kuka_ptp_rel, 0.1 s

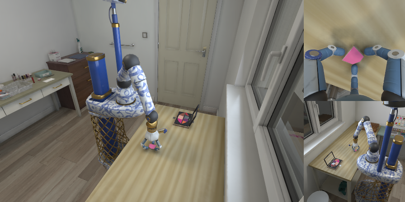R joints 49 45 13 115 -25 23 63, 383 -254 4, 0 0 -100, 17 -99 0, 51, tips 0 -33 134, 30 17 134, -29 17 134. Torso joints 547. Base. Camera 670 -980 809, -32 80 -50, 93 36 0

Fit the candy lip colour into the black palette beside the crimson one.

GRIP(41.8)
SET_thumb({thumb_x 0.0, thumb_y 2.5, thumb_z -1.0})
SET_index({index_x -2.4, index_y -0.9, index_z -1.0})
SET_middle({middle_x 2.1, middle_y -1.5, middle_z -1.0})
